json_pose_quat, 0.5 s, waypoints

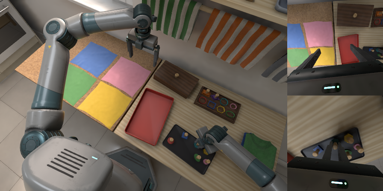R 427 -349 795, 0 1 -100, -68 -73 -1, 22. L 633 117 1095, 0 0 -100, 0 -100 0, 128. Base. Camera 151 -128 1779, 39 19 -90, 44 -90 -1
{"right": {"position": [0.427, -0.349, 0.795], "rotation": [0.004, -0.931, 0.364, 0.001], "gripper": 0.022}, "left": {"position": [0.633, 0.117, 1.095], "rotation": [0.001, -1.000, -0.001, 0.001], "gripper": 0.128}, "base": [0.000, 0.000, 0.000]}

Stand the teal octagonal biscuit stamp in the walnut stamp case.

{"right": {"rotation": [0.002, -0.931, 0.364, -0.001], "gripper": 0.016}, "left": {"rotation": [0.001, -1.000, -0.001, 0.000]}}
